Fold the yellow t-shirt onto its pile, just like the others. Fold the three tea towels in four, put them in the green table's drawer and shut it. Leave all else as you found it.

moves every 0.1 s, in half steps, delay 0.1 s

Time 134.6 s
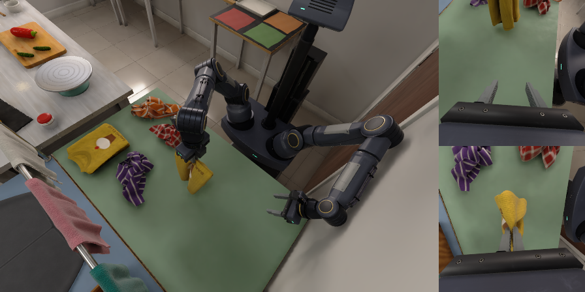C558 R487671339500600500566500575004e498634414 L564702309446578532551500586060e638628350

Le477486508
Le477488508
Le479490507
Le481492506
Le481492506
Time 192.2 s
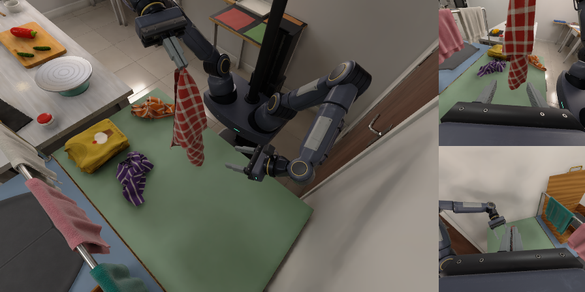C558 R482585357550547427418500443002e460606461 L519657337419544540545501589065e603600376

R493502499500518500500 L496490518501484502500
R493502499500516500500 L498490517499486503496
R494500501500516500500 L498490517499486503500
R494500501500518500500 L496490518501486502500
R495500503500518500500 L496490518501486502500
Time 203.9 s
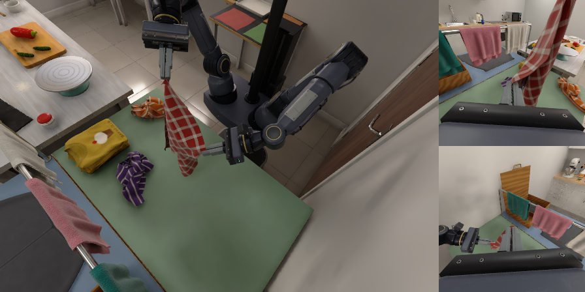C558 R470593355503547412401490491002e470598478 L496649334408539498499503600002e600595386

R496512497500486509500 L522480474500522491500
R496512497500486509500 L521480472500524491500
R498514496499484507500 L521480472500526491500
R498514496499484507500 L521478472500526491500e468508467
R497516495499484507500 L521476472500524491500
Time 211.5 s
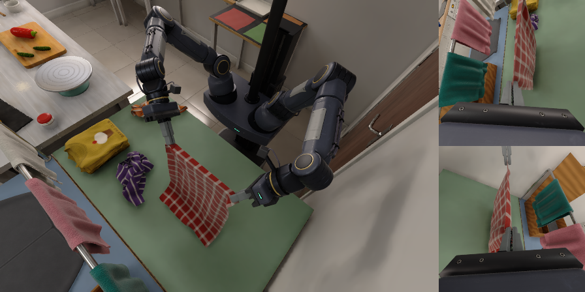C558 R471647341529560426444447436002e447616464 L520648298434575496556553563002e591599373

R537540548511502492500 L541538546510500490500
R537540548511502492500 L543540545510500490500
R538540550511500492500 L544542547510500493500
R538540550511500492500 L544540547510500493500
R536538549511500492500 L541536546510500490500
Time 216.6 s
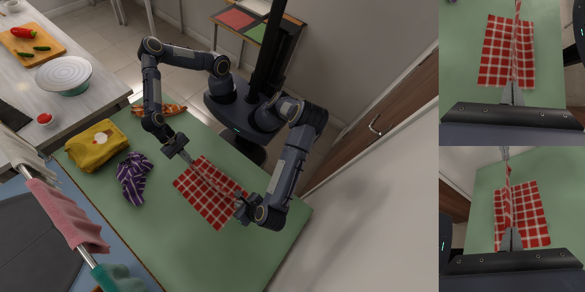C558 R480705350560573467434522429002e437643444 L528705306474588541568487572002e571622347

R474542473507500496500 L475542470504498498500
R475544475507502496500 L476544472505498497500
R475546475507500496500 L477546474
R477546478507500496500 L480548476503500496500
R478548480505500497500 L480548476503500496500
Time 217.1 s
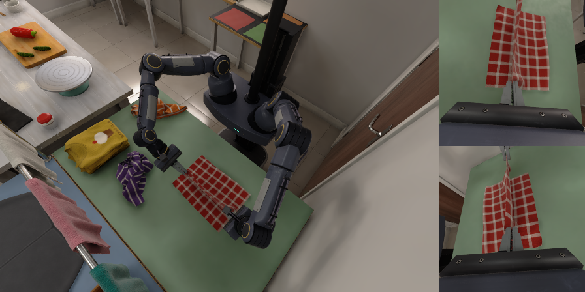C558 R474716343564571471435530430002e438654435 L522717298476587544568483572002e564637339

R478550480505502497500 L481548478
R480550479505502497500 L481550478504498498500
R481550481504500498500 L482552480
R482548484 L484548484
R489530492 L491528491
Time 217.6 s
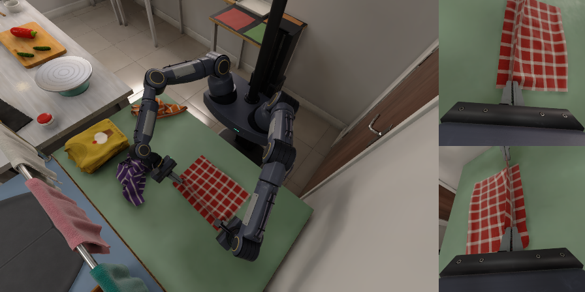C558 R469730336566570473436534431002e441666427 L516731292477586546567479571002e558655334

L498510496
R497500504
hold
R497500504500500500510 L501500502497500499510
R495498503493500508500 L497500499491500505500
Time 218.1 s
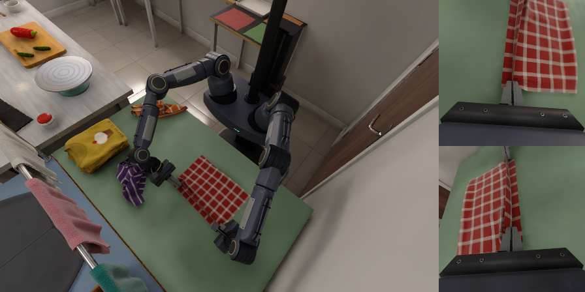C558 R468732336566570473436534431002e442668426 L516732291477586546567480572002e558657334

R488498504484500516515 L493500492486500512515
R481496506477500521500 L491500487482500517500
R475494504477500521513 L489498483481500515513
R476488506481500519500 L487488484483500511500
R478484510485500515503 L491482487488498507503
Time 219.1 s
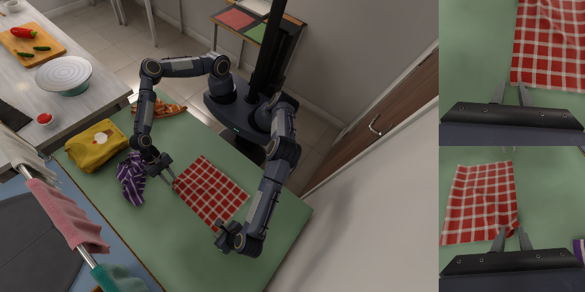C558 R460725339548577458432503427030e436654438 L513727285466590527565502576030e563643336

R490472515499500507500 L504472495494494497500
R494480510 L502480499
hold
hold
hold
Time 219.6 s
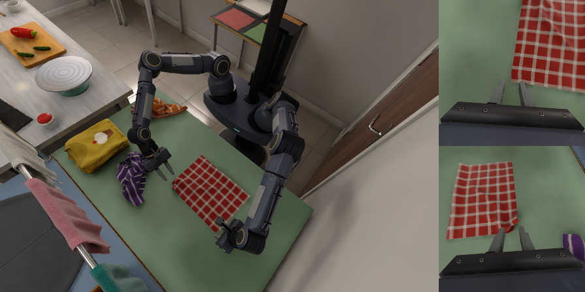C558 R458721341545579458432500427030e436650441 L514723284466591523563504578030e563640338

hold
hold
R528492505503510501500 L504496503501488497500e491494505
R558486510505522502503 L505494502500476496500
R575482512505526504500 L505492502499472494500
R573482513505528504504 L505494502499470494503
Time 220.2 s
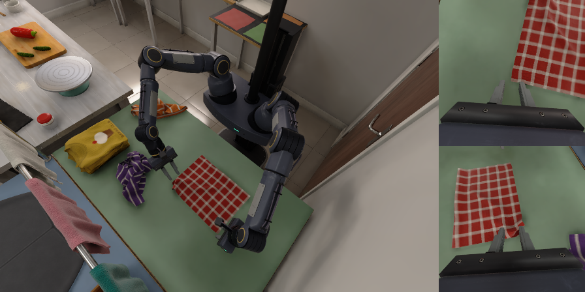C558 R467719342539580455424501435033e439641441 L515722284466592519552502585030e562636340

R574484510506528503500 L504494503499470494500
R573484513506528503500 L506494503499470494504
R573484513506526503500 L505492502499470494500
R575482512506526503500 L505492502499470494505
R572484511506526503503 L506492503499470494500
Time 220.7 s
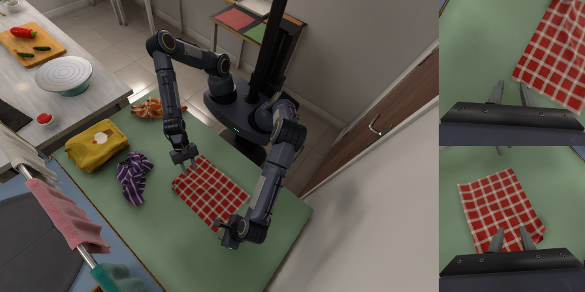C558 R488715345524584452409501458037e456622436 L516721284468594508525500597035e562630344

R572486511506528503504 L506494503501470493500
R572488507506528503500 L506494503501470493500
R571492500505528504500 L506494503498470492500
R569498492504526503500 L506494503498472492500
R570504487503528501500 L506494503499470494503
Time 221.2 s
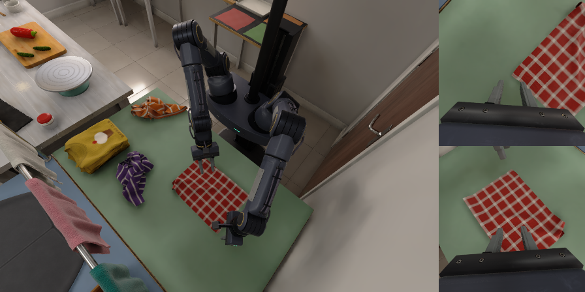C558 R504713345511587451402500479038e484609430 L518720284472596501501500600035e559625348

R567508477502528499500 L505498504499470494500
R567510473500528500500 L504500507499470494500
R566514471500528500500 L500504509502472495500
R566514471502526499500 L499508510503472496500
R568516470502528499500e589530475 L499514510501470497500
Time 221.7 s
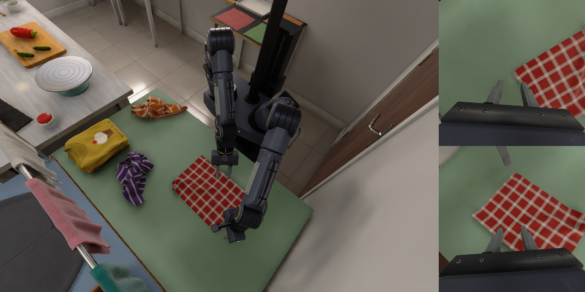C558 R521716338499588452400501503038e512611422 L518721285477597495475499597038e556623351

R566516471503528501500e585536477 L498516513500470496500
R564516472501528502500 L499518514502470495500
R560516472500526500500 L496516514503472496500
R539510484500516500500 L499510510501482497500e496502500
R513502495 Le521500489
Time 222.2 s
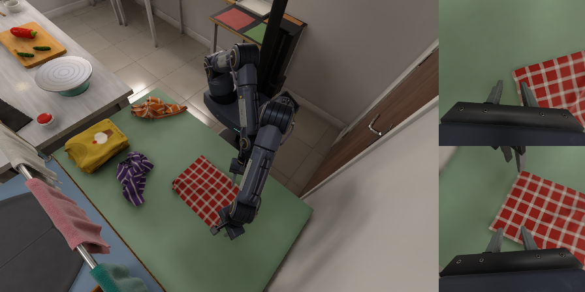C558 R536721331488588455403500525038e531620418 L518725288482598491453500588038e551623353

Le540500481
R499498503 Le543502479
Le541504480
Le543506479
Le542510477
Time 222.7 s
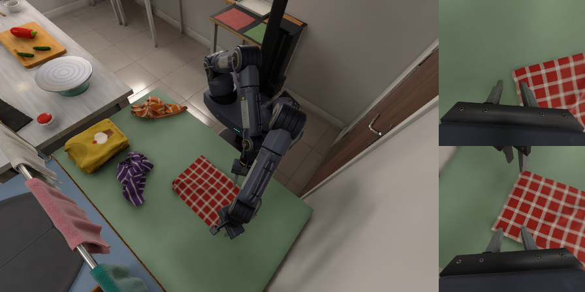C558 R536721331488588454403500525038e532620418 L518725288483598491453500588038e562623349

R501500502500502500497 L499498503500498500497e540510481
R519508492500510500500 L498504505500490500497e518508488
R540518478500520500500 L497510511502478499500e495504498
R554530469500526500500 L497516515501472497500
R551536468500526500500 L499518514501470497500
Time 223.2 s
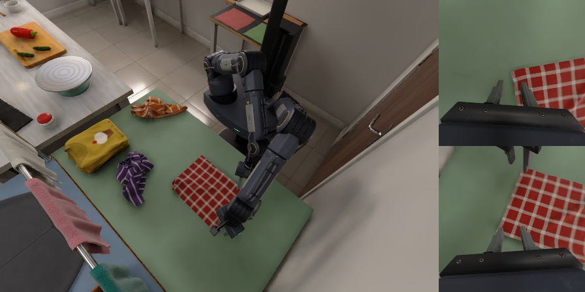C558 R544725326482588457408500539035e539627415 L517728289485598489440500580035e564624347

R532526478500518500500 L499512510501480497500
R514510492
hold
hold
hold
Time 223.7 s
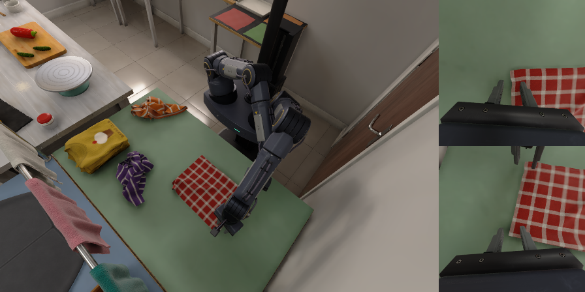C558 R547728324479588458410500544035e544634413 L517729290487598489435500576035e562624348

hold
hold
hold
R496498502 L499496503
L497496504
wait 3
R496506502 L497506504
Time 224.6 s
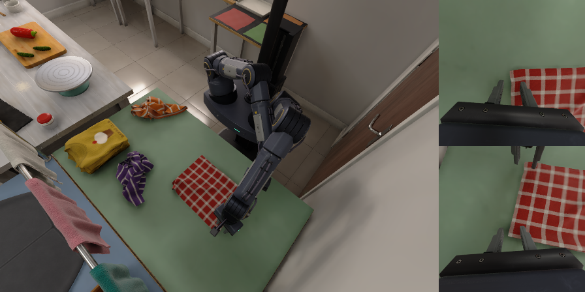C558 R547728324480589458410500544035e543634413 L517729290487598489435500576035e562624348

R492514502 L494514506
R489520501 L491520505
R491520500 L491520505
R490520503 L491520505
R490516503500500500495 L491516505500498500495
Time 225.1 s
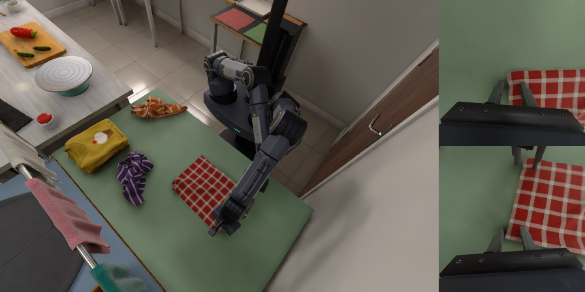C558 R545733323480589458410500544035e543636411 L515734291487598489435500576035e560627346

R492510502 L492508507
R495504503500500500490 L495504507500500500489
R494500506 L495504507
R492500507500500500490 L496504509500500500483
R493500504500500500493 L496504509
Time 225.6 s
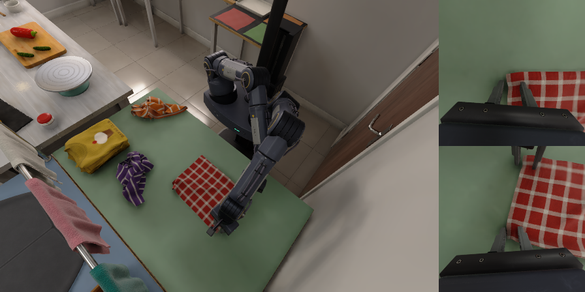C558 R543734324480589458410500544023e542636411 L514735291486598489434500575034e559627346

R494500506500500500490 L496504509499500498478
R496500505 L498504505
R496500505500500500495 L497504506500500500496
R494500506 L498504508
R494502506500500500495 L498504508
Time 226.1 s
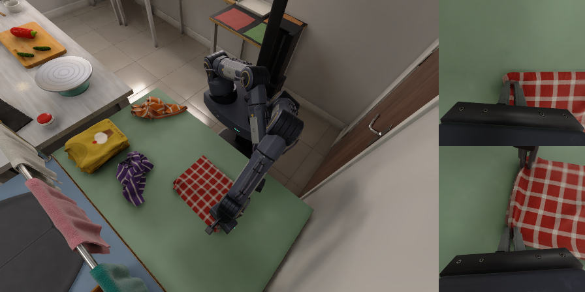C558 R542734324479588458410500544007e542636411 L513734292486598488434500575008e558627347

R494502506 L496504509
R495502507 L496504509500502500495
hold
L501506506501500497500
R499502503
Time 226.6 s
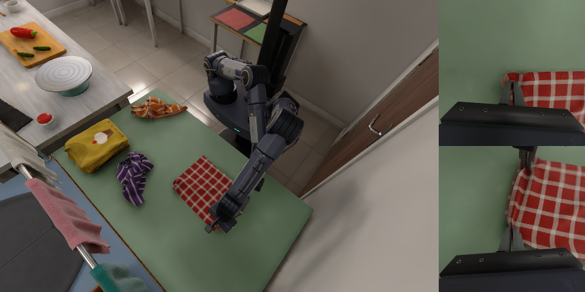C558 R541734325479588458410500544005e542635412 L512734293487598488434500575004e558626347

hold
hold
R495486507499504498500 L498490508499500498500
R491468512500506496500 L493474513498498496500
R488454516499506494500 L489462517497498495500
R484454518499506494500 L484456518495498496500
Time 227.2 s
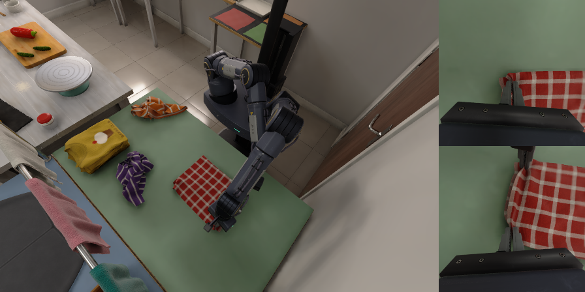C558 R540730326480589458411501546004e540631414 L511731294488598487434502575002e556623350

R483454518497506495500 L483452518493496495500
R480456522497508495500 L481452519493496495500
R478454526496508493500 L476450522493496495500
R474452528498508492500 L473452526493496495500
R472454529498508492500 L470454528493496495500
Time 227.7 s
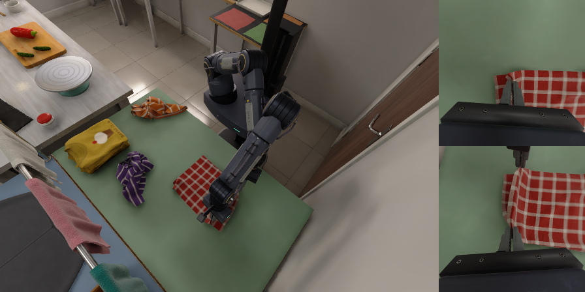C558 R535719331482589457414507551004e535620420 L506719299493598481432509573002e552616359

R472460529499508494500 L471458527494496494500
R482474521498506496500 L483474518495498496500
L492488511
R499498503
hold
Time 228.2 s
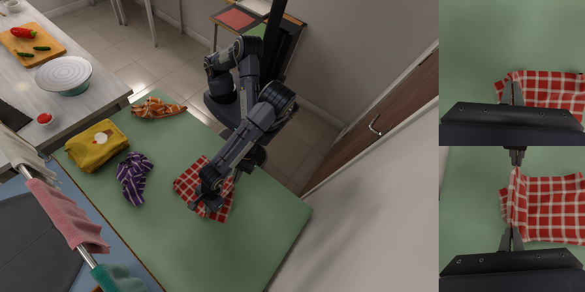C558 R530712335483589457417511555004e532614424 L501713303497597477431514571002e550613364

hold
hold
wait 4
R513516491501498502500 L513516491502502504500
R525532479502494504500 L525532479505502504500
R530544472501492506500 L533544473507504505500
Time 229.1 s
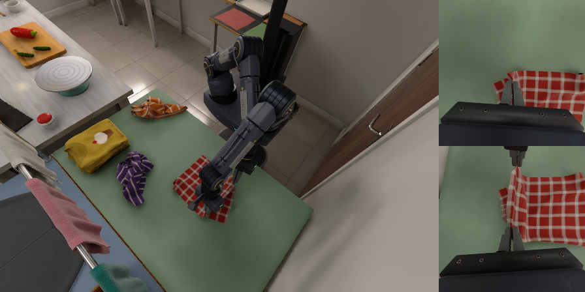C558 R531714334483589458416510554004e534618421 L503715302495598478431512572002e551615361

R528542476501492506500 L526542477507504505500
R525542479501492506500 L524542482506504506500
R522542481501492506500 L521542484506502506500
R517540486501492506500 L518542488506502506500
R517540489500494504500 L516540487505504504500
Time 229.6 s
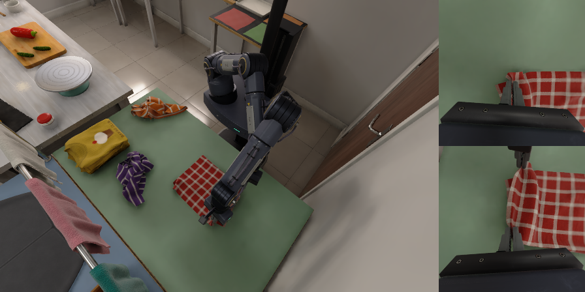C558 R538726327481589458412503548004e540629415 L509726296490598485433504574002e556622352

R518534495500494504500 L512530489505504504500
R520526503502494504500 L513524491504502503512
R515514506 L512512493504502503500
L511502492501500502522
L515498485
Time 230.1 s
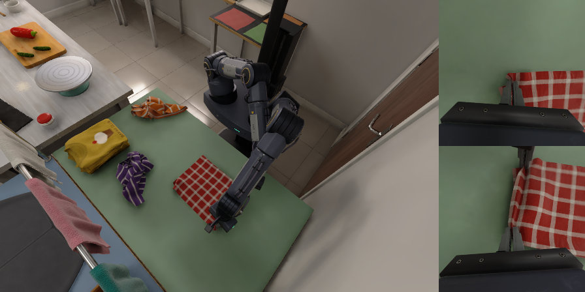C558 R542733326479588458410500544004e543634413 L513733293487598489435500576008e559626347

L519494485500500500527
L511476494
L498460505
L491466509
hold
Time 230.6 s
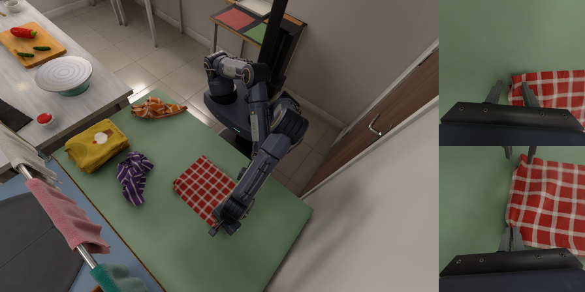C558 R542733326480589458410500544004e542633413 L515728291487598489435500576042e561623348

hold
hold
hold
L502500508506496503500
L505504513515490508497
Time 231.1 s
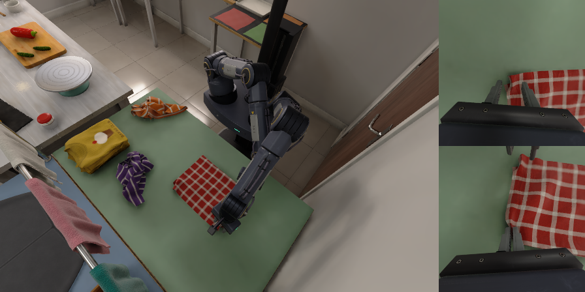C558 R542733326480589458410500544004e542633413 L515728292486599490434498575042e561624348

L506506515520488512500
L506506515520488512500
L504504516520488512500
L503504514520488512497
L503510510513492507500
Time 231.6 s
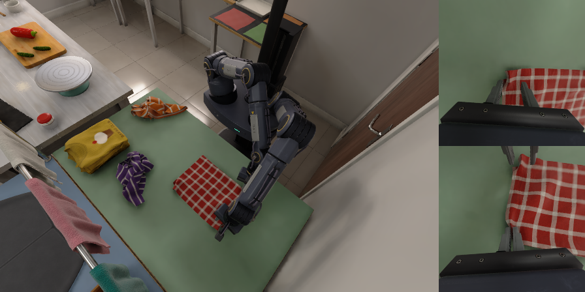C558 R542733326480589458410500544004e542633413 L516730295476597506427478565038e567627344

L501514506
L499516503
L498516501500500500500
L496510497
L490502494
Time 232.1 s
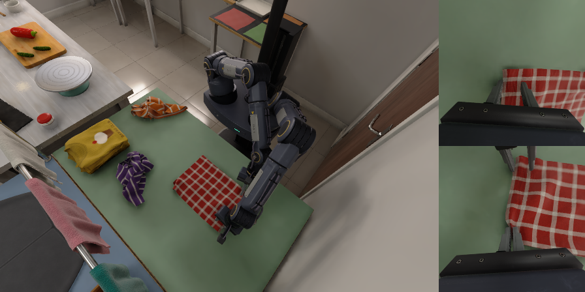C558 R542733326480589458410500544004e542633413 L516733295475597508427476564038e567630342

L487500493
L485500490
L487500489
L487500489
L486500492
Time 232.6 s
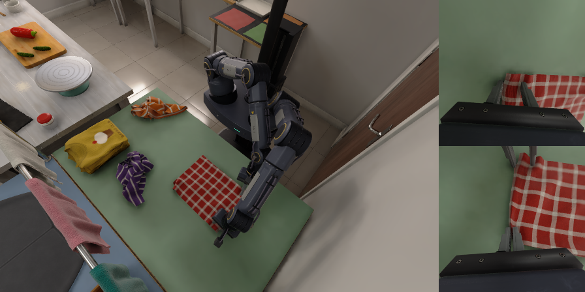C558 R542733326480589458410500544004e542634413 L513733292475597508427476564038e565633341

L488500491
L493500495
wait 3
L499500503
hold
hold
L501494506494500494500
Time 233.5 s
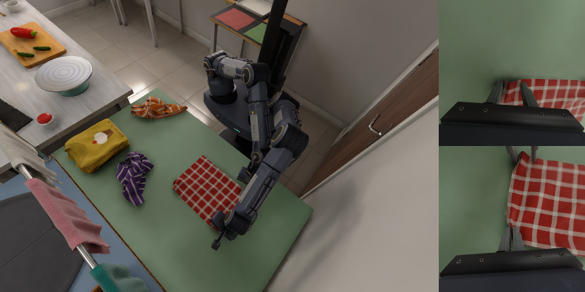C558 R542733326480589458410500544004e542633413 L511733290475597508427476564038e563634340

L504488512491500487503
R499498503 L504484516486500483503
L504484516485500481503
L505494522485500481500
L507506526486500483500
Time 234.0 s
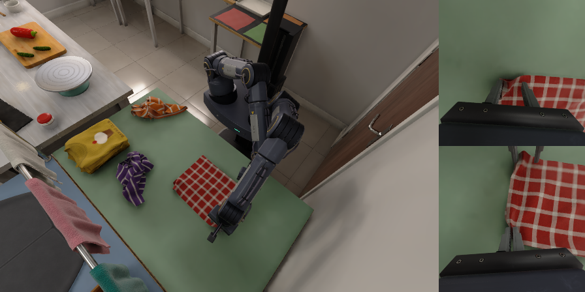C558 R542733326480589458410500544004e542633413 L512731294489599497425494565041e557628347

L507512521492500489500
L503512510
L500514504e502512492
L499514503500500500494
L499508503
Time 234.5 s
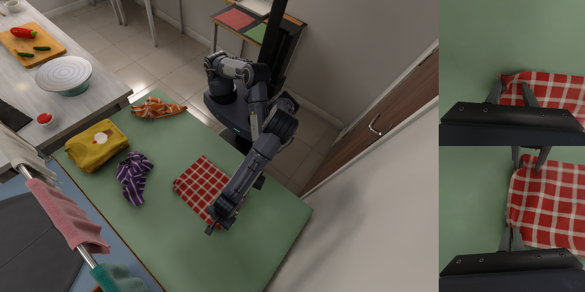C558 R542733326480589458410500544004e542634413 L513735296494600494424500565035e555627348

L498504505500500500495
L497504506e503506494
L497504506500500500495
hold
L498504505499500498495
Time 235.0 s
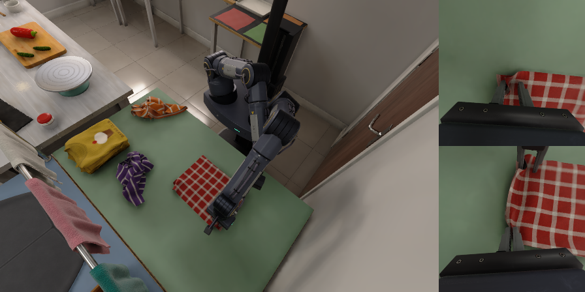C558 R542733326480589458410500544004e542634413 L512735296494600494424500565025e555628348

L497504506
L497504506500500500495
L497504506
L498504505500500500495
L497504506
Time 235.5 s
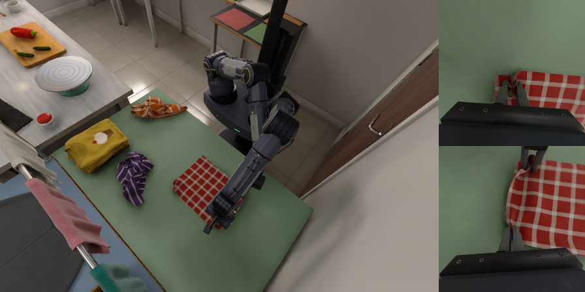C558 R542733326480589458410500544004e542634413 L511735297494600493424500566011e555628348

L498504505500500500497
L497504506
L497506506500500500495e502506495
Le502506495
L498506508
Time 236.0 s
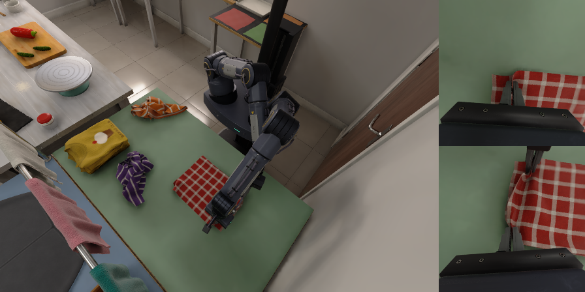C558 R542733326480589458410500544004e542634413 L511735297494600493424500566002e555628348

hold
hold
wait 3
L502500504503500501510
L504496500505500504521
L506492494
